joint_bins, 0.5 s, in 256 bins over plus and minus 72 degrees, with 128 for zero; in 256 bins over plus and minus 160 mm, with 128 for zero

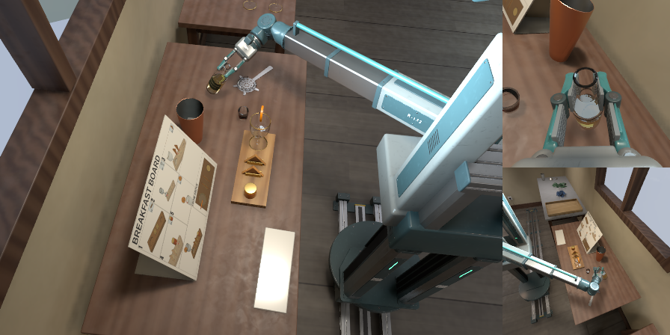R joints -51 82 177 170 69 -84 58, 402 761 993, -69 63 -36, 49 77 41, 24. Torso joints 696. Base. Camera -611 608 2046, 51 1 -86, 10 -99 4

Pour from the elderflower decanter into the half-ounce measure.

127 120 108 108 140 135 80 20 128 128 128 128
